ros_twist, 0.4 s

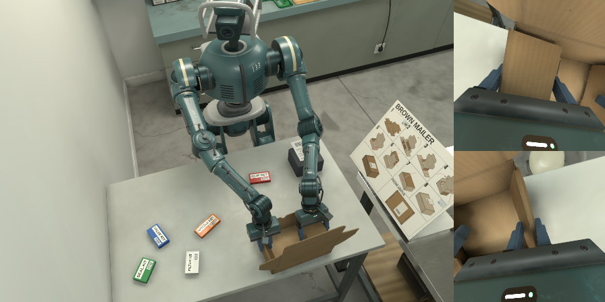R 665 -83 56, 24 0 -97, 3 -100 0, 24. L 676 104 51, 42 0 -91, 7 -100 3, 89. Base. Camera 1217 -277 1284, -64 11 -76, 25 96 -8

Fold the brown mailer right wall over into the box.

right_twist: {linear: {x: 0.000, y: 0.000, z: 0.000}, angular: {x: 0.00, y: 0.00, z: 0.00}}
right_gripper: {position: 0.015}
left_twist: {linear: {x: 0.000, y: 0.000, z: 0.000}, angular: {x: 0.00, y: 0.00, z: 0.00}}
left_gripper: {position: 0.088}
cmd_vel: {linear: {x: 0.000, y: 0.000}, angular: {z: 0.000}}
